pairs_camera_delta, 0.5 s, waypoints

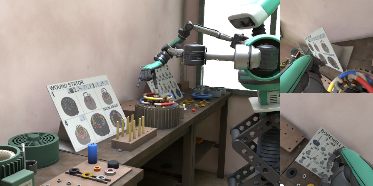R 222 -218 2183, 10 99 13, -88 3 47, 12, tips 18 28 107, 17 67 107, 7 43 74, -10 40 65, -22 39 59. L 38 -38 1782, -7 100 -6, 90 8 42, 65, tips 15 7 124, 15 -101 125, 7 -44 74, -10 -40 66, -21 -39 59. Base. Camera 1250, 1 -98 -18

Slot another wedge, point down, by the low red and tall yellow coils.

R: position x=+0 y=+0 z=+0 rotation rx=+0.6 ry=+0.2 rz=-0.3 grip=+1 thumb thumb_x=+0 thumb_y=+0 thumb_z=+0 index index_x=+0 index_y=+0 index_z=+0 middle middle_x=+0 middle_y=+0 middle_z=+0 ring ring_x=+0 ring_y=+0 ring_z=+0 little little_x=+0 little_y=+0 little_z=+0 | L: position x=+0 y=-4 z=-3 rotation rx=+0.2 ry=+0.7 rz=+0.0 grip=-6 thumb thumb_x=+0 thumb_y=-7 thumb_z=+0 index index_x=+0 index_y=+5 index_z=+0 middle middle_x=+0 middle_y=+0 middle_z=-1 ring ring_x=+0 ring_y=+0 ring_z=+0 little little_x=+0 little_y=+0 little_z=+0
